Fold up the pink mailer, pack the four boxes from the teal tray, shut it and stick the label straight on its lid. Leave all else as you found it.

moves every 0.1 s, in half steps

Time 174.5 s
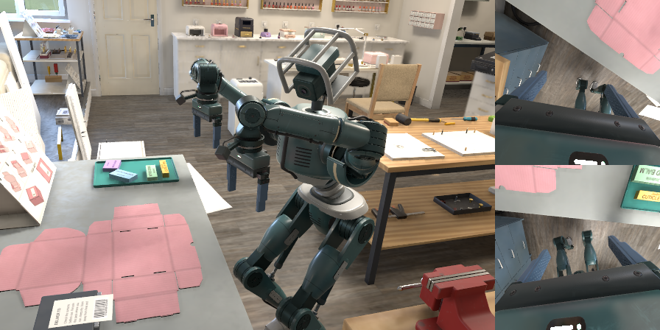C523 R471617569500600499443501582110e461576642 L503617473499600500442500582110e574580487

hold
R500496500 L500496500
R500486500e500486500 L500486500e500486500
R500470500e500470500 L500470500e500470500
R500458500e500460500 L500458500e500460500
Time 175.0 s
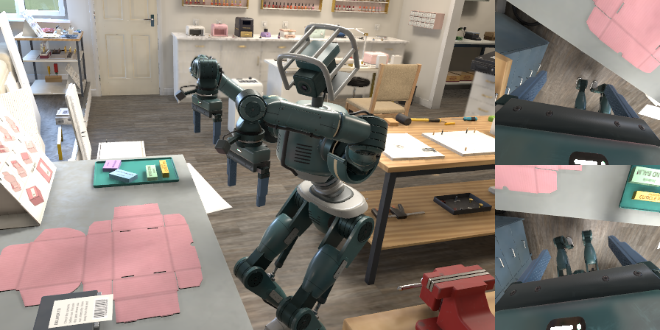C523 R471612569500600499443501582110e461572642 L503612473499600500442500582110e574577487

R500450500e501456499 L500450500e497456503
R500450500e501456499 L500450500e497456503
R500456500e500458500 L500456500e500458500
R500462500e500458500 L500462500e501458499
R500460500e500458500 L500460500e500458500
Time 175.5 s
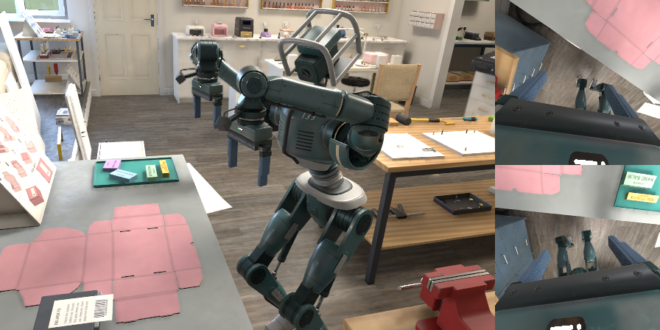C523 R471600568500600499443501582110e462561642 L503599473500600500442500582110e574565488

R500460500e500460500 L500460500e500460500
R500458500e500460500 L500458500e500460500
R500462500e500460500 L500462500e500460500
R500462500e500460500 L500462500e500460500
R500464500e500462500 L500464500e501462499
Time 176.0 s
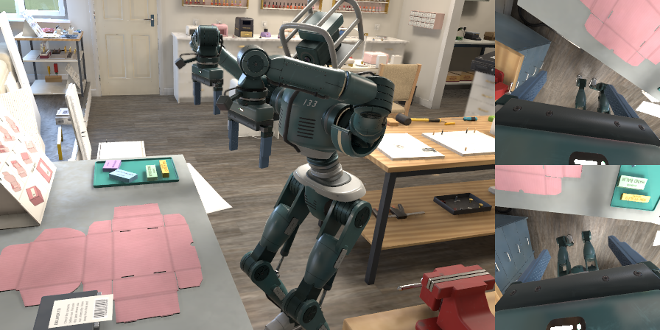C523 R471589569500600499443501582110e462550642 L503588473499600500442500582110e574554488

R500470500e497464500 L500470500e503464497
R500482500e496474501 L500484500e503474497
Le501490499
hold
R500500500
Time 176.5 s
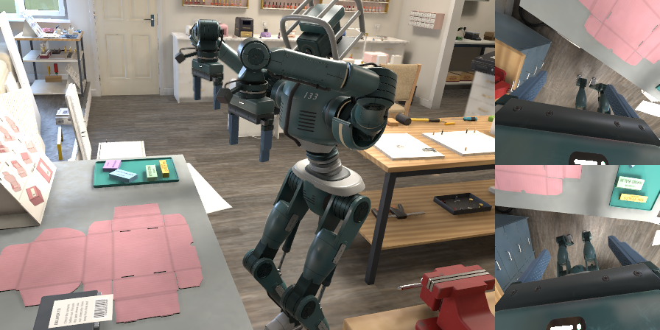C523 R471586568500600499443501582110e461544642 L503585472500600500442500582110e574549487

L500496500
hold
B500501499
B501505496
B501510492
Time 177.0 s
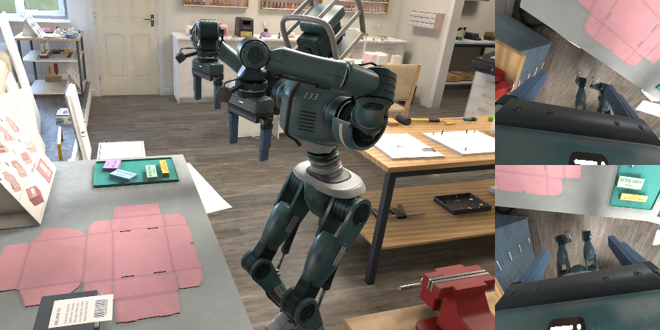C523 R471586568500600499444501583110e462544642 L503585472499600500443500582110e574549487

B502515488
B502520484
B503524480
B504527476
B505530474
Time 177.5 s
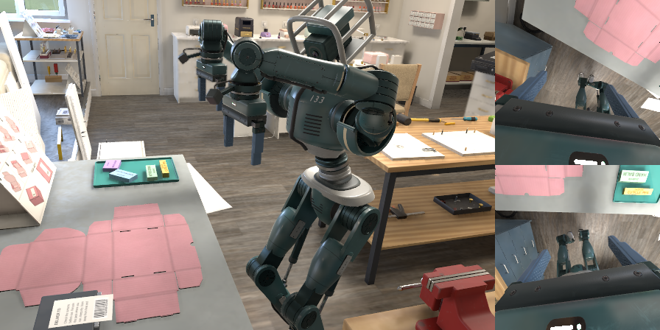C523 R475586564500600499450501586110e470544639 L499585466499600500449500586110e571549476

B505533472
B505536470
B505536470
B505536469
B505536470
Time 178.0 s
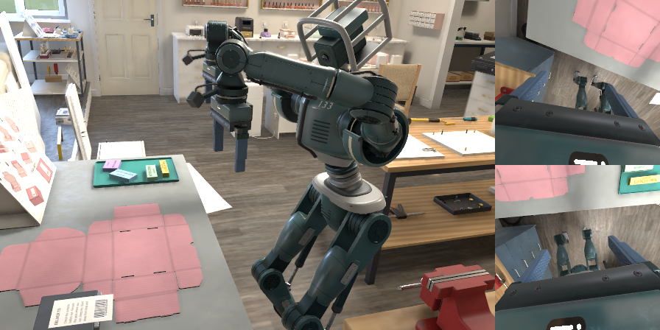C523 R479586557500600499460501592110e482544632 L491585457499600500459500591110e565549459

B505536470
B504533472
B504530474
B504527477
B503524480
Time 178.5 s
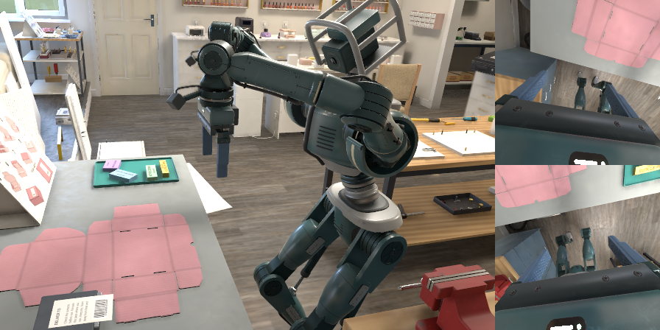C523 R482586551500600499469501595110e493544625 L485585450499600500468500595110e558549444

B502520483
B502516487
B502510491
B501505496
hold
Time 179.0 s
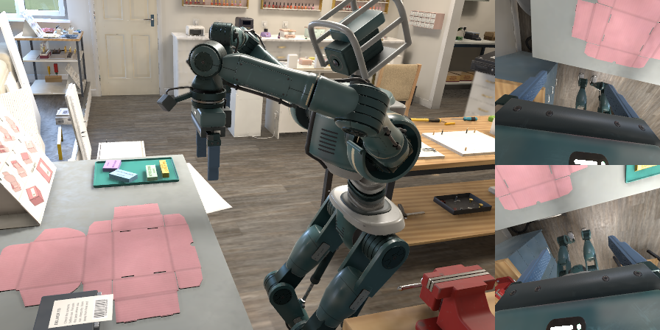C523 R483586549500600499473501596110e497544622 L482585447500600500472500596110e554549438

hold
hold
hold
R499500499500504497495
R490502493499522487500
